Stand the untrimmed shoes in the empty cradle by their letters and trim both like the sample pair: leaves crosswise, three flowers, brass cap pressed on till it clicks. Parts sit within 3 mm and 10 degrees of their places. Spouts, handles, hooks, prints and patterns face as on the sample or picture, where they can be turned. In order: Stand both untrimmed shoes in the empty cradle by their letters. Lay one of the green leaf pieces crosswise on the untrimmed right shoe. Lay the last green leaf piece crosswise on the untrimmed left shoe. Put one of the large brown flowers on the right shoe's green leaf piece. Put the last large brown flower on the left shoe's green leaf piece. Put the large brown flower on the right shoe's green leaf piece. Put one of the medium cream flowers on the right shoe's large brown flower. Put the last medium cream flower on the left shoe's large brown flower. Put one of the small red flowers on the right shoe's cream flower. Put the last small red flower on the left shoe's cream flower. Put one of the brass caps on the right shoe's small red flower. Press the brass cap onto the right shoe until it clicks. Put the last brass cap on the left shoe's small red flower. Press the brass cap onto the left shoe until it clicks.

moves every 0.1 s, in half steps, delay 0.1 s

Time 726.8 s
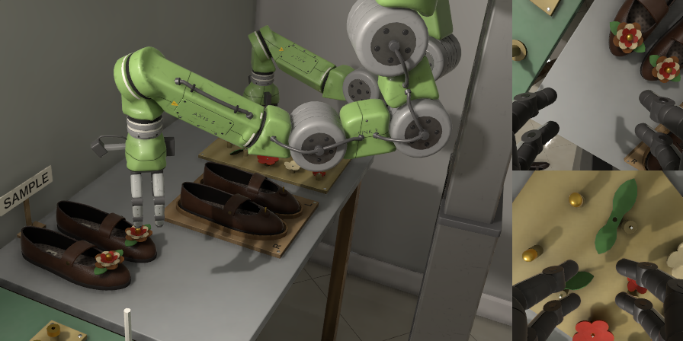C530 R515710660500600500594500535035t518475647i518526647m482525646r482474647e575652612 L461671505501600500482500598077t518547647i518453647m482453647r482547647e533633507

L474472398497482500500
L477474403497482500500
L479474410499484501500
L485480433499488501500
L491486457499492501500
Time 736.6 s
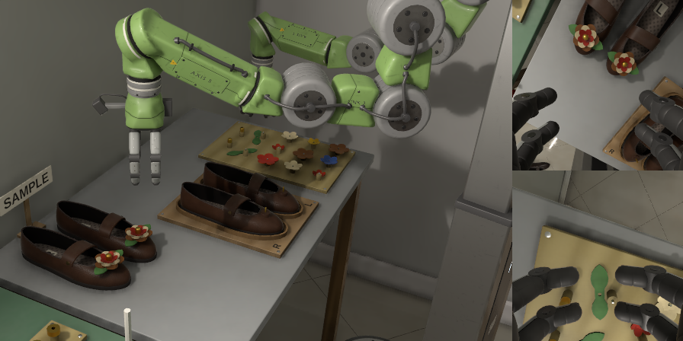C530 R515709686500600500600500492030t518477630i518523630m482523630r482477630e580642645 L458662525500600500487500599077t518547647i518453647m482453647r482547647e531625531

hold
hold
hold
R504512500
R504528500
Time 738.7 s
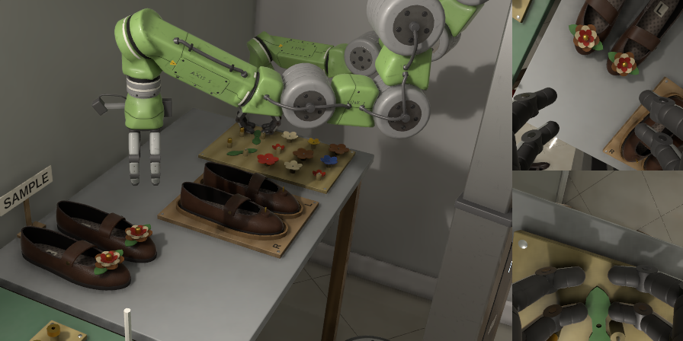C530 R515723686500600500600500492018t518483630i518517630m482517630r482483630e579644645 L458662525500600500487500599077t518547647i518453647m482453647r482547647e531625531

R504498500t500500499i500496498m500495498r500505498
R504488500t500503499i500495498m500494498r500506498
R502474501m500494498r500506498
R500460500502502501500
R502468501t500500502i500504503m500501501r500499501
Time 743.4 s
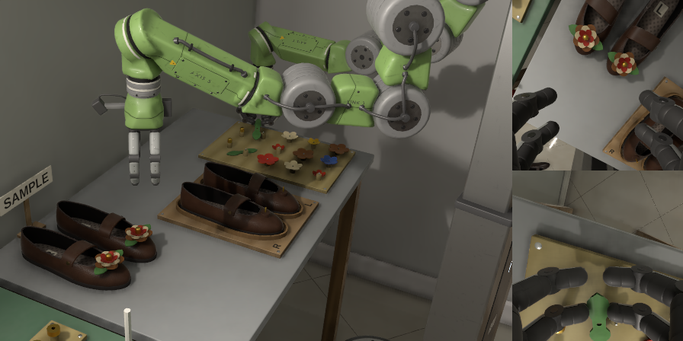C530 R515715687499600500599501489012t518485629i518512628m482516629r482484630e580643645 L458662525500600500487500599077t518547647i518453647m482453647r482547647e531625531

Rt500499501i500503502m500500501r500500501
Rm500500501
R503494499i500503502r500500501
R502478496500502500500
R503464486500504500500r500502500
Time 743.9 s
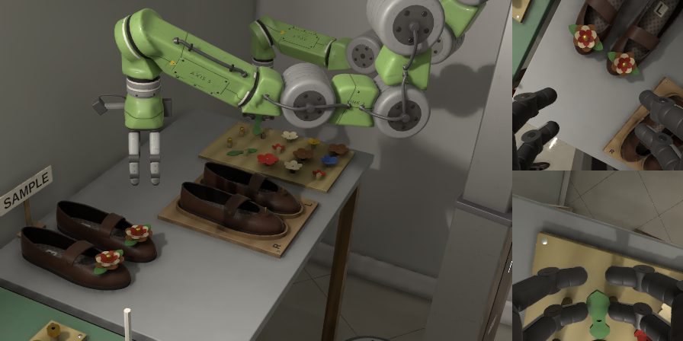C530 R515711687500600500599500489015t518484630i518515630m482517631r482483631e580643645 L458662525500600500487500599077t518547647i518453647m482453647r482547647e531625531

R504464460500506500500
R505472431500506500500m500498499
R504480411500506500500
R504486399500508500500r500503499
R503490396498508499500m500497499
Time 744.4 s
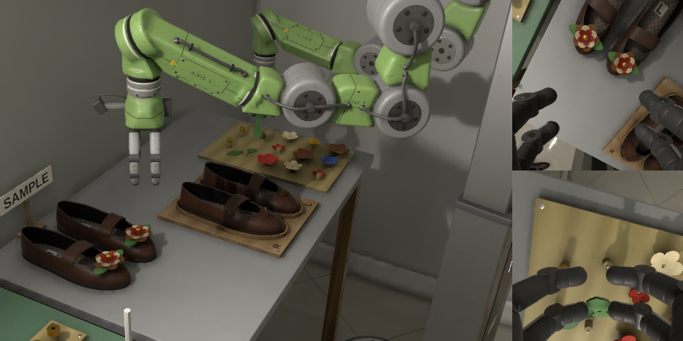C530 R515703673499600501599501484015t518484630i518515630m482517631r482483632e585645637 L458662525500600500487500599077t518547647i518453647m482453647r482547647e531625531

R503492396498508499500
R504490397498508499500r500503498
R504490397498508499500
R504490397498508499500
R504490397498508499500m500496498r500503498
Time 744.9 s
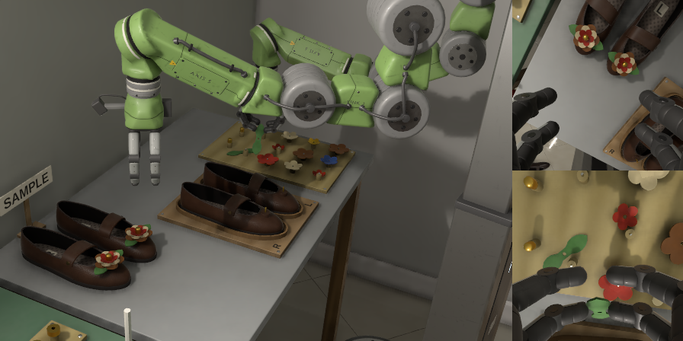C530 R516701645500600501597501476015t518484630i518515630m482517631r482484631e590649625 L458662525500600500487500599077t518547647i518453647m482453647r482547647e531625531

R505490395498508499500
R503490396500508500500r500504498
R504494397500508500500
R504498397497508501500
R504502397497506501500m500496497
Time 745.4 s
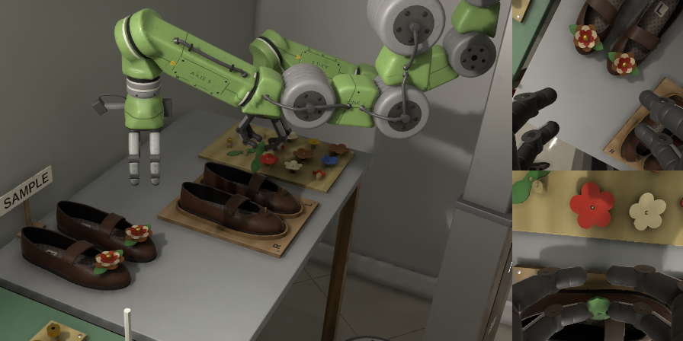C530 R516699619500600501595501469015t518484630i518515630m482517631r482484631e593650615 L458662525500600500487500599077t518547647i518453647m482453647r482547647e531625531

R504502397498506499500m500496498
R504504397498508499500m500496498
R504504399497508501500
R504504403497506501500
R505504413498506499500
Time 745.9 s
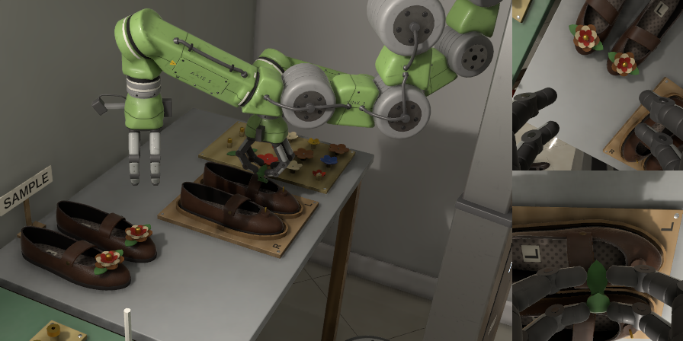C530 R517700590500600501593500462015t518484630i518515630m482516630r482485630e591651606 L458662525500600500487500599077t518547647i518453647m482453647r482547647e531625531

R504502437500506500500
R504500462
R502500483
R502500496497500501500r500503499
hold
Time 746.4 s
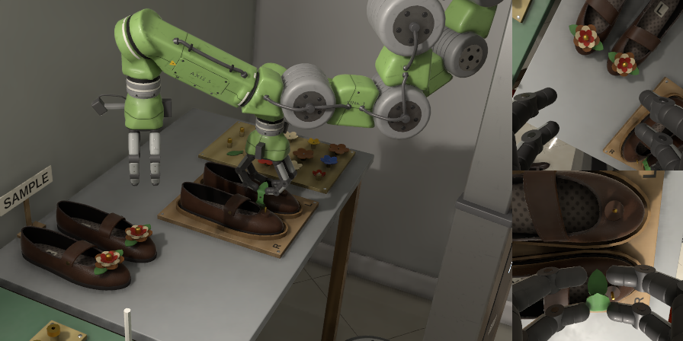C530 R517701572500600501591500458015t518484630i518515630m482516630r482485630e588650600 L458662525500600500487500599077t518547647i518453647m482453647r482547647e531625531

hold
hold
Rr500503499
R504494502
R506484505
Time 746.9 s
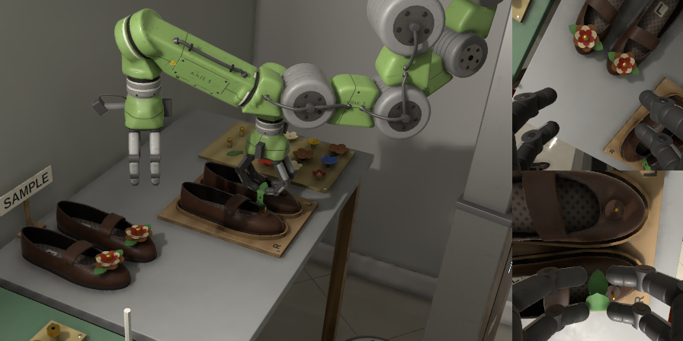C530 R517701572500600500591500458015t518484630i518515630m482515630r482484631e588650600 L458662525500600500487500599077t518547647i518453647m482453647r482547647e531625531

R507476508
R506472510
R505474507
R504486504
Rm500497499
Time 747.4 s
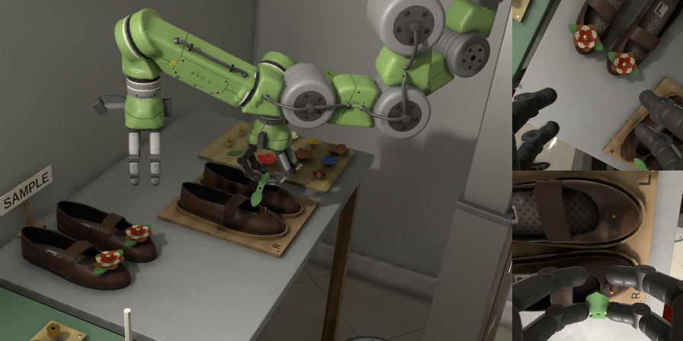C530 R518695574500600500591500458015t518484630i518515630m482515630r482484631e589649601 L458662525500600500487500599077t518547647i518453647m482453647r482547647e531625531

hold
hold
Rr500503498
R504502500496500503500
R508512497488500505500
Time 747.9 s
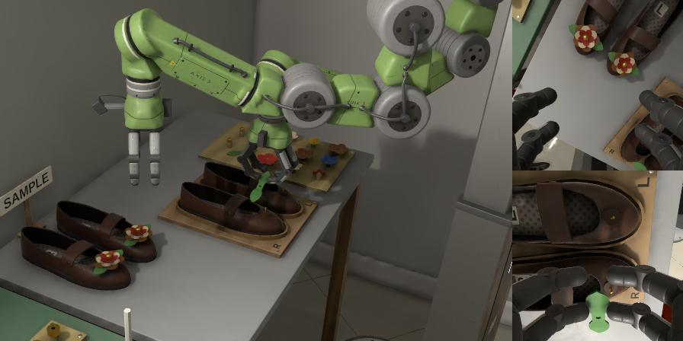C530 R518695574500600500591500458015t518484630i518515630m482515631r482484631e589649601 L458662525500600500487500599077t518547647i518453647m482453647r482547647e531625531

R513524497480502508500
R515532496473502513500
R516536495470502516500
R516536495468502515500
R514532494471502513500
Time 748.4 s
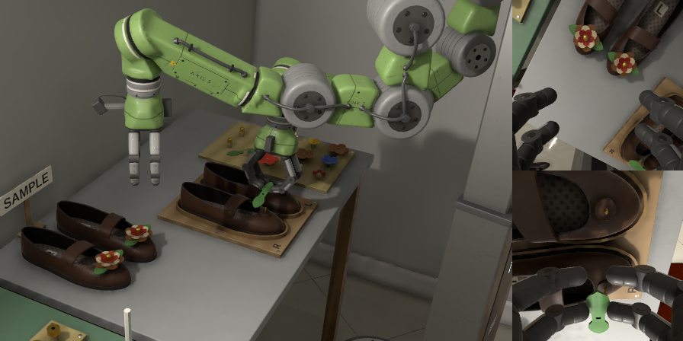C530 R520702572491598481590500457015t518484630i518515630m482515631r482484631e598657607 L458662525500600500487500599077t518547647i518453647m482453647r482547647e531625531

R511528496482502509500
R505522498491500504500
R503510499496500503500
hold
hold
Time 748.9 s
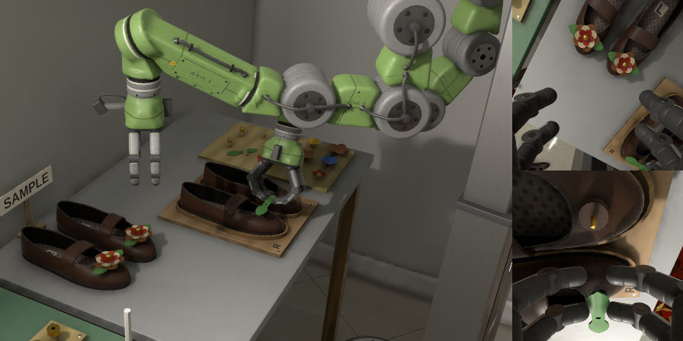C530 R522708571484593467590500456015t518484630i518515630m482515631r482484631e606662610 L458662525500600500487500599077t518547647i518453647m482453647r482547647e531625531

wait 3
R504498502
hold
hold
R503504499
R501508498
R501508498
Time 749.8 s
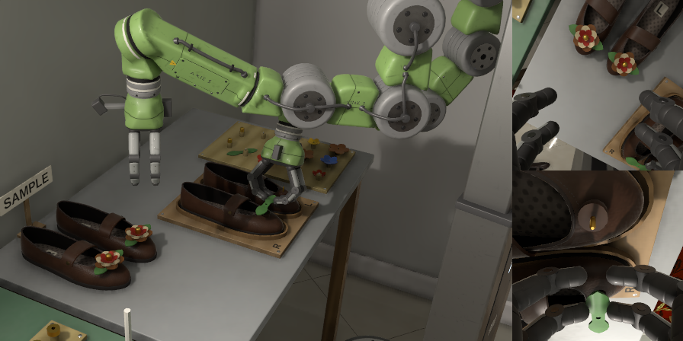C530 R522709571484593467590500456015t518484630i518515630m482515631r482484631e606662610 L458662525500600500487500599077t518547647i518453647m482453647r482547647e531625531

R502508501m500498498
R502508501
R502508501r500503499
Rm500497499
hold
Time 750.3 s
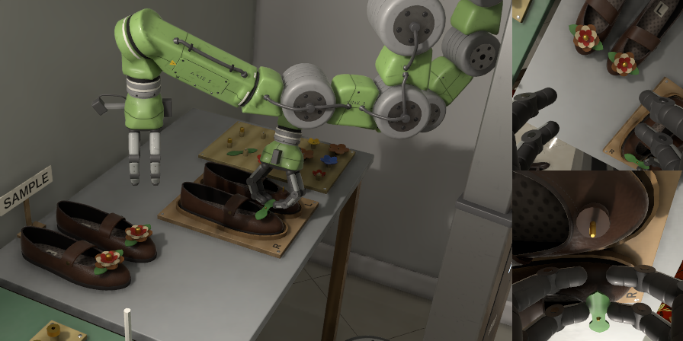C530 R522711570484593467590500456015t518484630i518515630m482516630r482484630e606663610 L458662525500600500487500599077t518547647i518453647m482453647r482547647e531625531

hold
R502502501
R502504501t500497500i500503500m500500499r500500499
R502504501t500496500i500505500m500503499r500498499
Rr500497499
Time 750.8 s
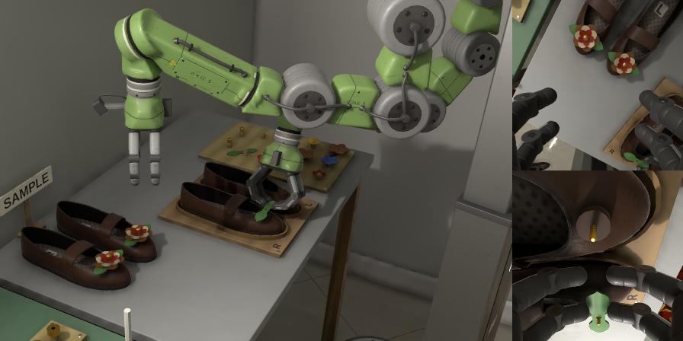C530 R521712570484593467590500456016t518484630i518516631m482516630r482484631e606663610 L458662525500600500487500599077t518547647i518453647m482453647r482547647e531625531

Rm500503500r500497499
Rr500497500
Rr500498501
R504494500t500498500i500502500m500503501r500497501
R503480499t500497500m500503501r500497501
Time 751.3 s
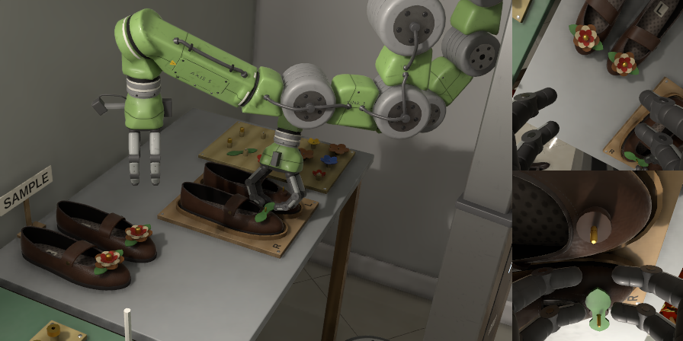C530 R521712571484593467590500456024t518480630i518520631m482519630r482480630e606663610 L458662525500600500487500599077t518547647i518453647m482453647r482547647e531625531

R502464501503502499500i500502500
R502450510505508498500
R501446525506514496500m500501500
R496464556509520496500
R494486589510522494500
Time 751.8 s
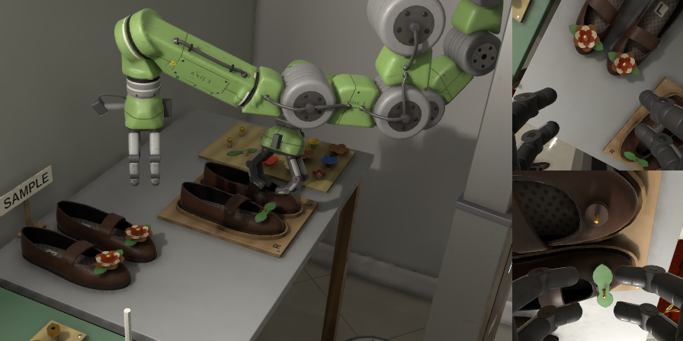C530 R521701575483594471586500449029t518477630i518522631m482522631r482478631e605661610 L458662525500600500487500599077t518547647i518453647m482453647r482547647e531625531

R493498604511522492500
R491502607511522492500
R491502607511524492500
R491502607511524492500
R491506607509522491500
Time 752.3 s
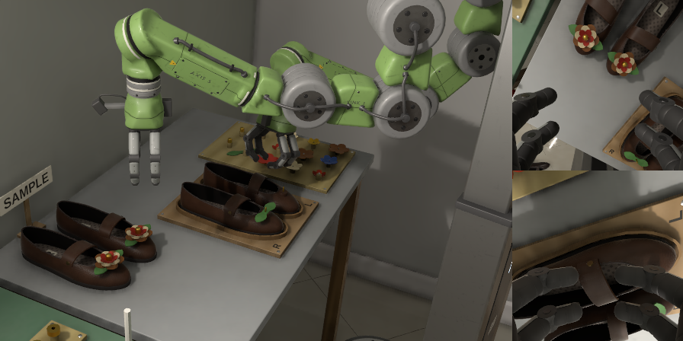C530 R518701603485597484573500432030t518477630i518522631m482523631r482478631e603659614 L458662525500600500487500599077t518547647i518453647m482453647r482547647e531625531

R492512606510522489500
R492518606510524489500
R492524606509524491500
R493528604509524491500
R492528601509522491500
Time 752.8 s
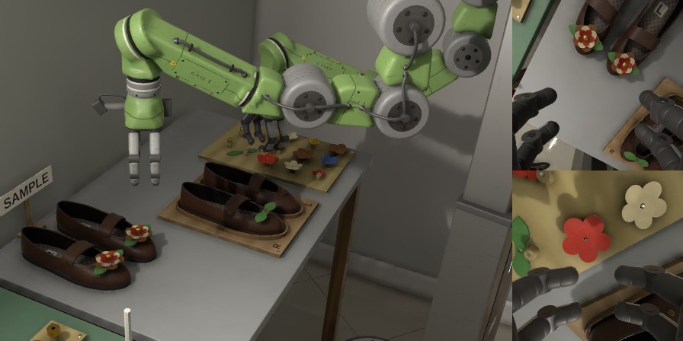C530 R516706633492599493556499417030t518477630i518522631m482523631r482478631e597657621 L458662525500600500487500599077t518547647i518453647m482453647r482547647e531625531

R492528597509522491500
R494526589507520490500
R495518569505514494500
R497510546504510496500
R501504521
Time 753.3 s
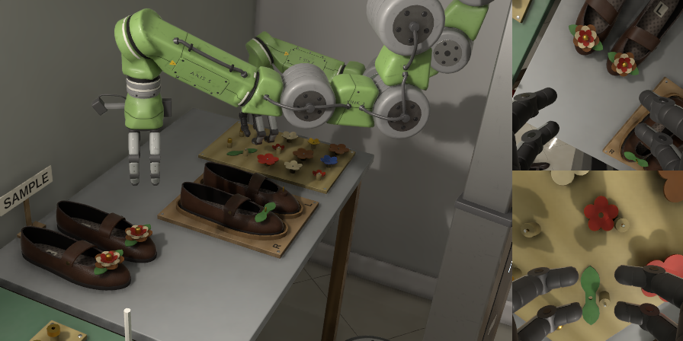C530 R514713654499600499542499409030t518477630i518522631m482523631r482478631e587654629 L458662525500600500487500599077t518547647i518453647m482453647r482547647e531625531

hold
R503498499
hold
hold
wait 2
R500498500
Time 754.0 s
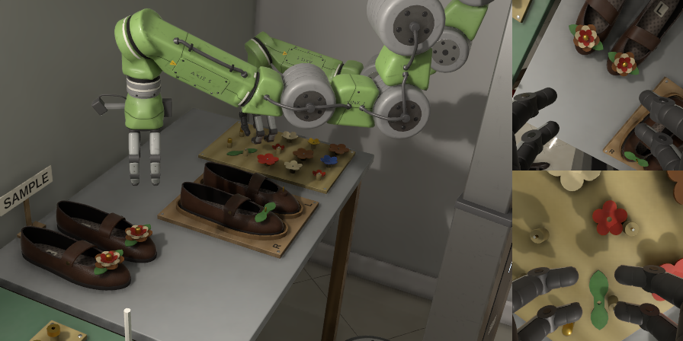C530 R513713657500600500540500408030t518477630i518522631m482523631r482478631e586653630 L458662525500600500487500599077t518547647i518453647m482453647r482547647e531625531

hold
hold
hold
R504516500
R504530500
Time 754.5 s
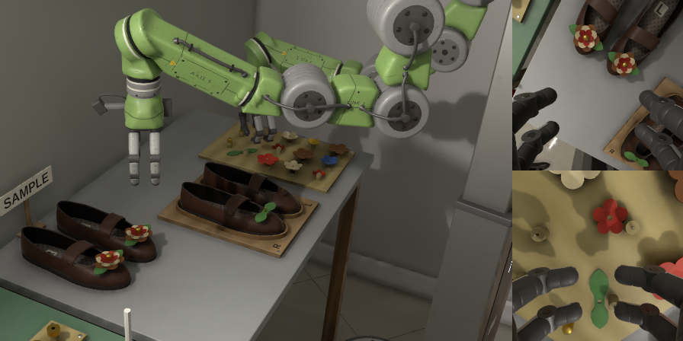C530 R513714657500600500540500408030t518477630i518522631m482523631r482478631e586653630 L458662525500600500487500599077t518547647i518453647m482453647r482547647e531625531

R503532499
R503528499
R503526499
R503520499
R504510500
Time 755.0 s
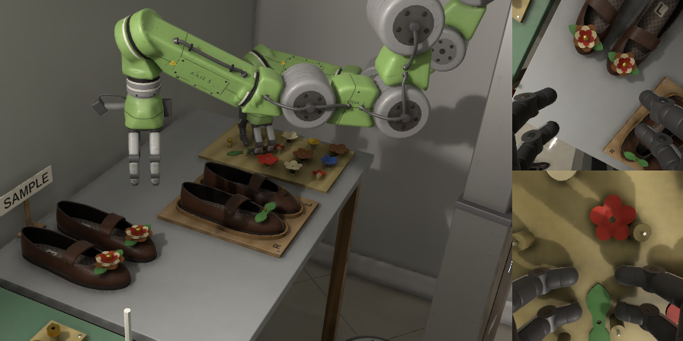C530 R513721657501600500540500408030t518477630i518522631m482523631r482478631e586654630 L458662525500600500487500599077t518547647i518453647m482453647r482547647e531625531

hold
hold
Rt500504500i500497500m500497500r500503500
Rt500506500i500495500m500495500r500505500
hold
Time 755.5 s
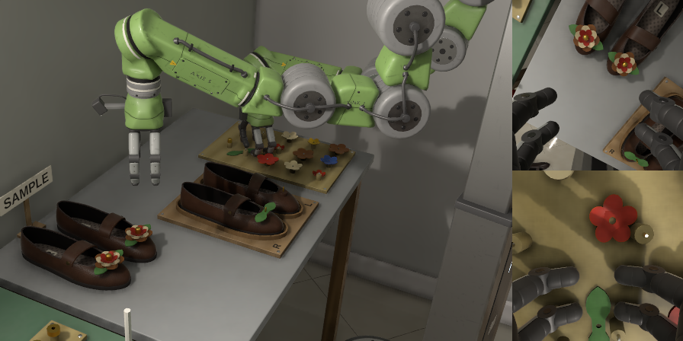C530 R513723657500600500540500408029t518478630i518522631m482522630r482478630e586655630 L458662525500600500487500599077t518547647i518453647m482453647r482547647e531625531

Ri500495500m500495500r500505500
Rt500502500i500497500
Rt500499499i500498499m500498499r500502499
Rt500501499i500496498m500495498r500505498
hold
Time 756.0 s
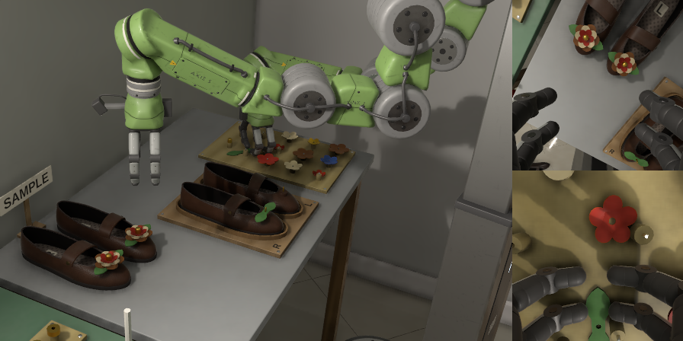C530 R513723657500600500540500408017t518483630i518516630m482517630r482483630e586655630 L458662525500600500487500599077t518547647i518453647m482453647r482547647e531625531

Rt500502500i500496499m500494498r500506498
Ri500497499
R502498501
R502490501499500502500t500500501i500504502m500500501r500499501
R502478501498500504500m500501501r500499501
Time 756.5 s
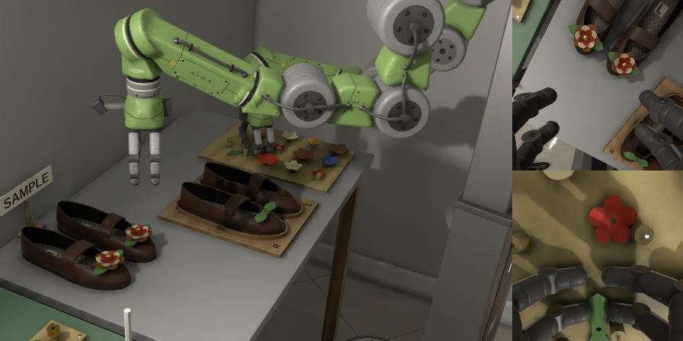C530 R513723657500600500540500408011t518485630i518511628m482515630r482485630e586655630 L458662525500600500487500599077t518547647i518453647m482453647r482547647e531625531

R502462501496500507500
R504452500496500512500
R506450496495502515500
R508452493493498514500
R513458475494488513500m500498499
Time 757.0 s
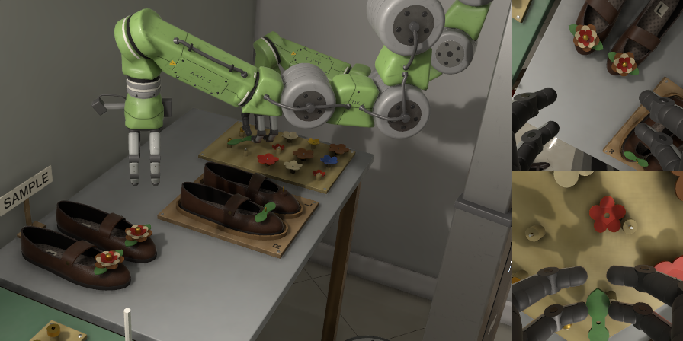C530 R513713656492600497540501408015t518484630i518516630m482517631r482483631e591656630 L458662525500600500487500599077t518547647i518453647m482453647r482547647e531625531

R519466453493480510500r500502499
R525472436493472510500
R528474427493468510500
R529478423494468508500m500497499r500503499
R530478421492466507500
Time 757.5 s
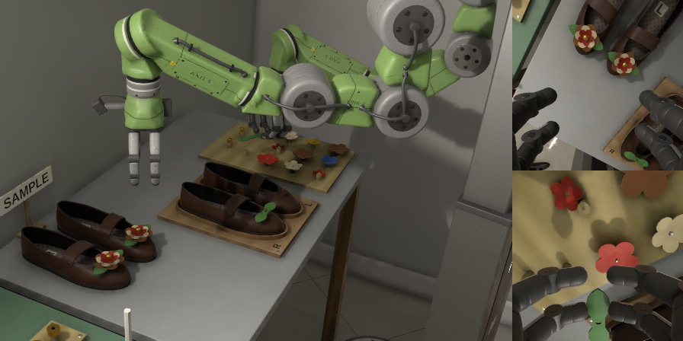C530 R519703641482598488560501420016t518484631i518516630m482517631r482483631e601658624 L458662525500600500487500599077t518547647i518453647m482453647r482547647e531625531

R529480423492466507500
R527484424492468507500
R522490424491472504500m500497498
R517496426494476504500r500503498
R514502427497478501500m500496498
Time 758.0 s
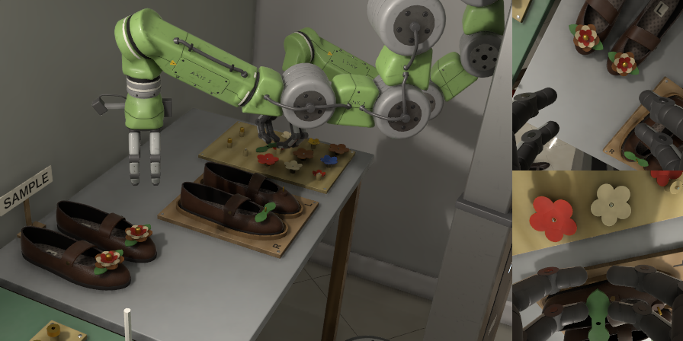C530 R525699619482595476580500440016t518484631i518516630m482516631r482483631e609660619 L458662525500600500487500599077t518547647i518453647m482453647r482547647e531625531

R512508428498480499500r500504498
R512512428498482499500
R509512433497484501500
R507508445497488501500
R507506463500492500500
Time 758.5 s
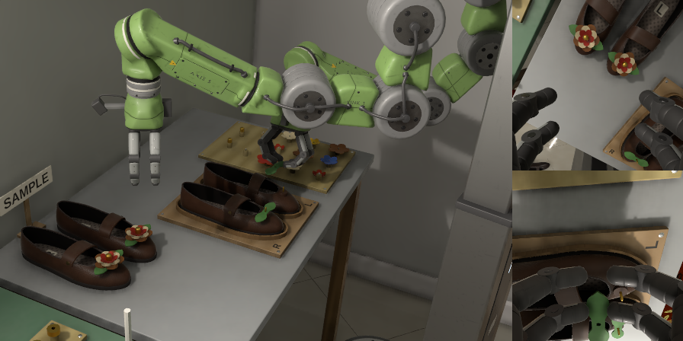C530 R528702599486595472589500455016t518484631i518516630m482516631r482484631e612661616 L458662525500600500487500599077t518547647i518453647m482453647r482547647e531625531

R504502482500494500500
hold
hold
hold
R515502496r500504498
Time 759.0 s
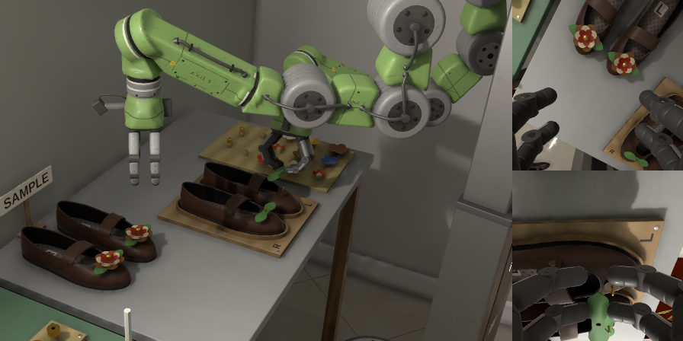C530 R528702596487595472591500458016t518484631i518516630m482516631r482484631e611661615 L458662525500600500487500599077t518547647i518453647m482453647r482547647e531625531

R527508491
R524516492
R515522496
R509526500
R504526500m500496498
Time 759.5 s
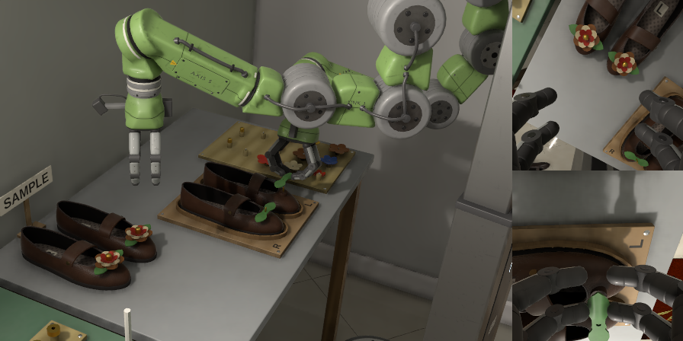C530 R533706594487595472591500458016t518484631i518516630m482516631r482484630e616662615 L458662525500600500487500599077t518547647i518453647m482453647r482547647e531625531

R502520501
R502514501
R502510501m500496499
R503510499
hold
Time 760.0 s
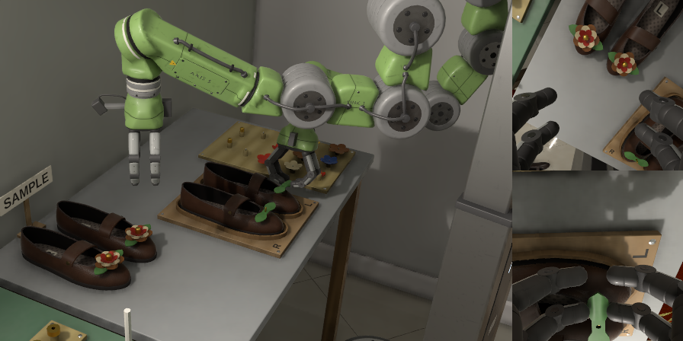C530 R532711594487595472591500458016t518484631i518516630m482515630r482485630e617663615 L458662525500600500487500599077t518547647i518453647m482453647r482547647e531625531

R502502501r500503499
hold
hold
hold
R504494502m500497498
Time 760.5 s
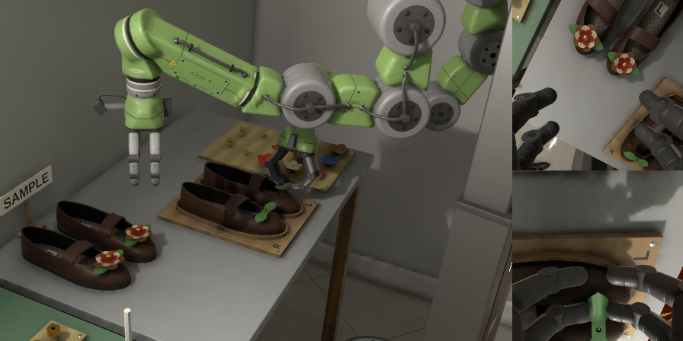C530 R532712594487595472591500458016t518484631i518516630m482515631r482485630e617663615 L458662525500600500487500599077t518547647i518453647m482453647r482547647e531625531

R504492504
hold
hold
R504502502
R504506502
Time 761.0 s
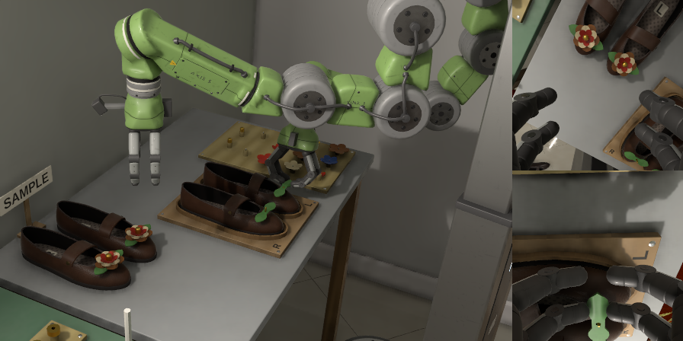C530 R533711595487595472591500458016t518484631i518516630m482515631r482484631e617663615 L458662525500600500487500599077t518547647i518453647m482453647r482547647e531625531

hold
Rm500498498
hold
hold
R502500501t500495500i500505500m500504499r500497499
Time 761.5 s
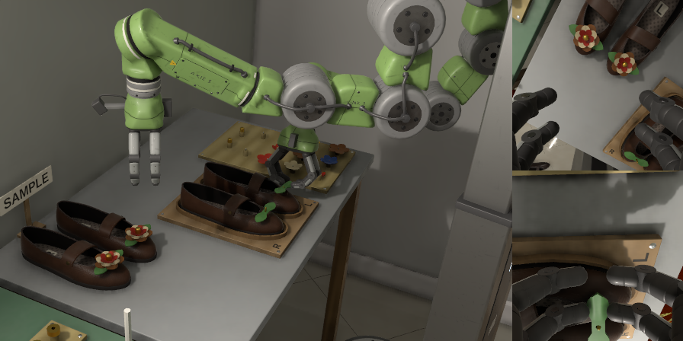C530 R533712595487595472591500458016t518484631i518516630m482515630r482484631e617663615 L458662525500600500487500599077t518547647i518453647m482453647r482547647e531625531

Rm500505499r500496499
R502502501r500495499
R503504499m500503501
R503502499i500501500r500498501
hold
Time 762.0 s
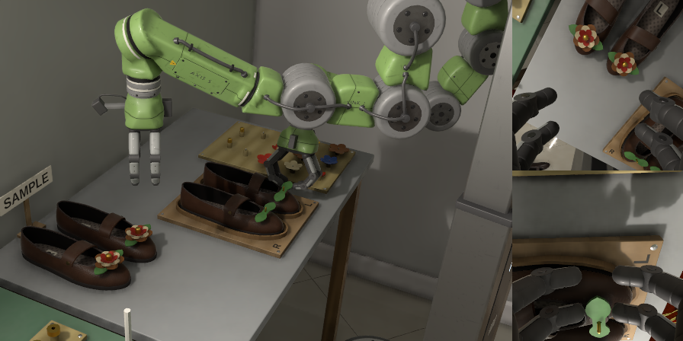C530 R533713595487595472591500458025t518480631i518520630m482520629r482480630e617664615 L458662525500600500487500599077t518547647i518453647m482453647r482547647e531625531

R502484501
R502470501502500501500
R502462501511500496500
R504460500521500490500
R504458506527498487500
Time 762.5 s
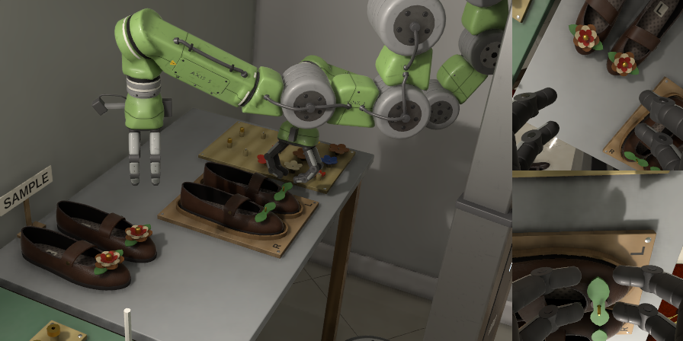C530 R533706595489597477591501458026t518479631i518521631m482521630r482479631e616662615 L458662525500600500487500599077t518547647i518453647m482453647r482547647e531625531

R504460513530500486500
R506468514526500488500
R508476515521500490500
hold
R504496504
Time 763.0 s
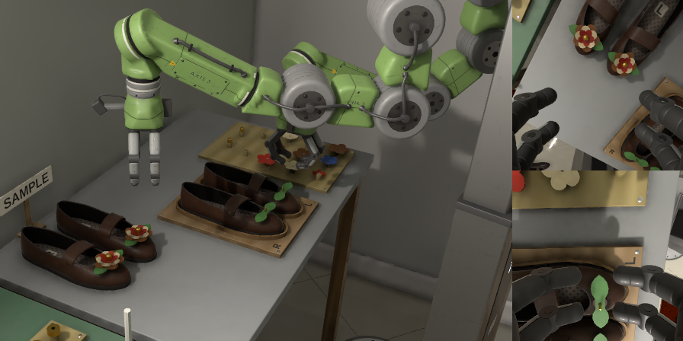C530 R534698599499600499591500458026t518479631i518521631m482521630r482479631e608656612 L458662525500600500487500599077t518547647i518453647m482453647r482547647e531625531

hold
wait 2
Rt500494506i500506506m500506506r500494506
Rt500480514i500522515m500522515r500478515
Rt500460517i500541517m500541517r500459517
Rt500456510i500546510m500546510r500454510
